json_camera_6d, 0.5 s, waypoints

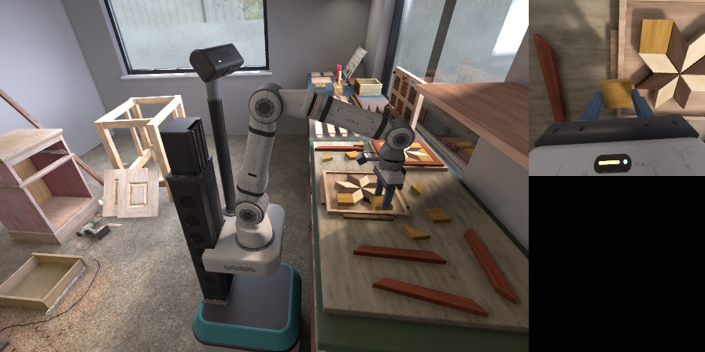R 379 74 819, 5 84 53, 3 -54 84, 53. Base. Camera 630, -5 -84 -54
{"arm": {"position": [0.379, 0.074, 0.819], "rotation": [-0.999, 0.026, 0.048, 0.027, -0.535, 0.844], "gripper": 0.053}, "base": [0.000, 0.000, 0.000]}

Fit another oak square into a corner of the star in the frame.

{"arm": {"position": [0.424, 0.050, 0.877], "rotation": [-0.991, -0.026, 0.133, 0.126, -0.539, 0.833], "gripper": 0.043}, "base": [0.000, 0.000, 0.000]}
